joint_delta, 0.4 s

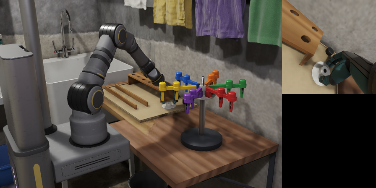R joints -29 38 1 95 -55 35 93, 544 194 36, 0 0 -100, 94 -35 0, 39, tips 13 13 105, 18 65 106, 3 65 105. Torso joints 502. Base. Camera -318 -1054 632, 46 82 -34, 86 -50 -3

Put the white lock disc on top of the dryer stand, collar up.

R508511510498480497517501t500500500i500500500m500499500
